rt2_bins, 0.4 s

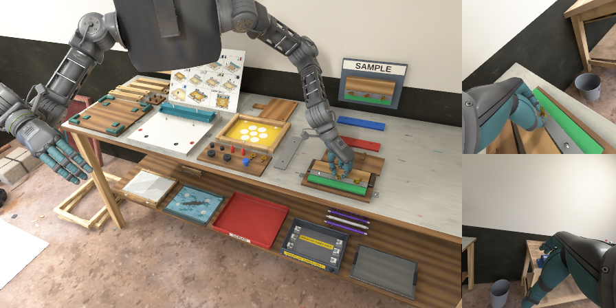R 630 -201 429, 9 51 -86, 84 43 34, 96, tips 15 -12 123, 21 106 124, 4 106 125, -13 107 122. L 394 507 55, 0 0 -100, -79 -62 -1, 4, tips 16 -34 124, 15 -63 125, 7 -43 74, -10 -40 66. Base. Camera 1230 104 869, -79 3 -62, 11 99 -9

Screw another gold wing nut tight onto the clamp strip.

0 128 128 128 128 128 128 0 128 128 128 128 128 128 128 128 128 128 128 128 127 128 128 129 128 30 255 127 124 126 129 134 126 128 128 125 128 128 126 128 128 128
